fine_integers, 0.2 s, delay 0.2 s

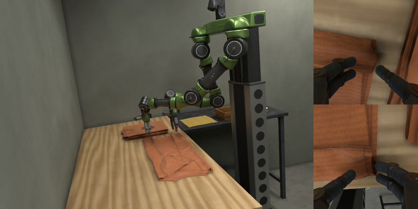R 330 -233 69, 0 1 -100, -10 -100 -1, 32, tips 0 -25 146, 12 24 147, -12 24 147. L 530 -267 66, 0 1 -100, -10 -99 -1, 32, tips 0 25 145, 12 -24 146, -12 -23 147. Base. Camera 962 1563 646, -27 -94 -20, -95 30 -12
33024,-23329,6892,-31288,1558,-31,3230,0,-2536,14567,1152,2403,14670,-1151,2404,14657,52976,-26681,6610,-31256,1597,19,3182,0,2518,14525,1152,-2401,14635,-1151,-2346,14651,0,0,0

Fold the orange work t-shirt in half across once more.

33045,-22762,7037,-31373,1546,-30,3235,0,-2543,14563,1152,2439,14661,-1151,2433,14648,53011,-26075,6741,-31344,1587,24,3172,0,2453,14544,1151,-2437,14612,-1151,-2354,14689,38,369,11
